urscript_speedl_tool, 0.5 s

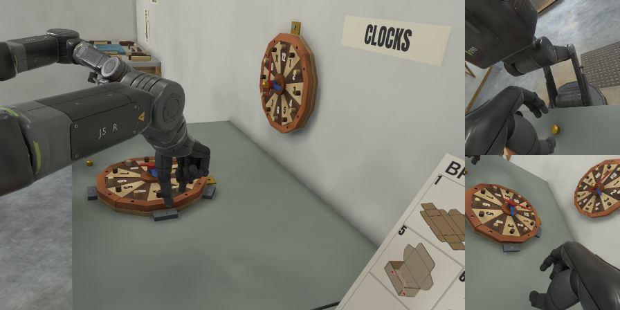R -83 331 595, 0 100 0, 31 0 95, 23, tips 15 20 125, 15 73 125, 7 43 74, -10 40 66, -21 39 60. L -372 404 947, 0 100 0, 62 0 78, 41, tips 15 -19 124, 24 -74 126, 6 -75 125, -10 -41 66, -21 -39 59. Base. Camera 455, 2 39 92, 100 -5 0

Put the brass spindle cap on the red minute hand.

speedl(in_tool([0.000, 0.000, 0.000, 0.00, 0.00, 0.00]), a=5) # right
rq_move(195) # right
set_thumb([0.000, 0.000, 0.000]) # right
set_index([0.000, 0.000, 0.000]) # right
set_middle([0.000, 0.000, 0.000]) # right
set_ring([0.000, 0.000, 0.000]) # right
set_little([0.000, 0.000, 0.000]) # right
speedl(in_tool([-0.002, 0.003, 0.027, 0.00, 0.00, 0.00]), a=5) # left
rq_move(173) # left
set_thumb([0.000, -0.008, 0.000]) # left
set_index([0.001, 0.014, -0.002]) # left
set_middle([0.000, 0.011, 0.000]) # left
set_ring([0.000, 0.000, 0.000]) # left
set_little([0.000, 0.000, 0.000]) # left
set_base([0.000, 0.000, 0.000])
